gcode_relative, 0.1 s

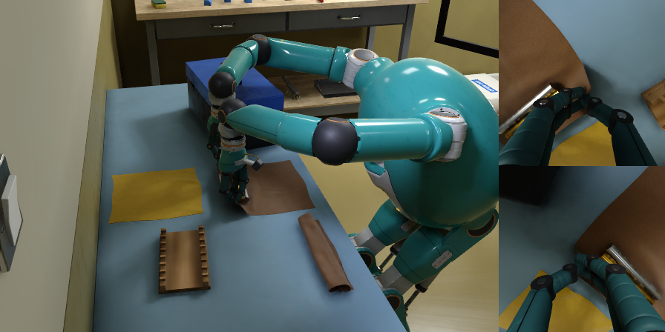R 557 -107 41, 3 -2 -100, -70 71 -4, 0, tips 0 -3 144, 12 -3 145, -12 3 148. L 560 88 41, 3 2 -100, 71 70 3, 0, tips 0 5 146, 12 -4 147, -12 -5 147. Base. Camera 745 1181 788, -18 -84 -51, -98 21 0

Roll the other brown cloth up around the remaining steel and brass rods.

T1 G91 G1 X-2.8 Y-0.2 Z1.5 A-0.4 B-0.5 C0.0 S0.0
T2 G91 G1 X-3.2 Y-0.2 Z2.0 A0.4 B-0.5 C0.0 S0.0
